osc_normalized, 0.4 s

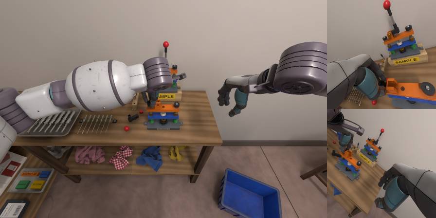R 586 -250 245, 0 0 -100, 99 17 0, 37, tips 21 30 153, 33 87 154, 9 87 155. L 699 62 172, 3 3 -100, -87 -50 -5, 17, tips 21 -36 153, 34 -72 154, 9 -76 154. Base. Head 0 46. Camera 215 -1 619, 69 0 -72, 0 -100 0

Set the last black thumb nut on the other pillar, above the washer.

[0.000, 0.000, 0.000, 0.000, 0.000, 0.000, 0.38, 0.000, 0.000, 0.000, 0.000, 0.000, 0.000, 0.000, 0.000, 0.000, -0.002, -0.005, -0.028, 0.006, 0.001, -0.338, 0.96, 0.000, 0.000, 0.000, 0.000, 0.000, 0.000, 0.000, 0.000, 0.000, 0.000, 0.000, 0.000, 0.000, 0.000]
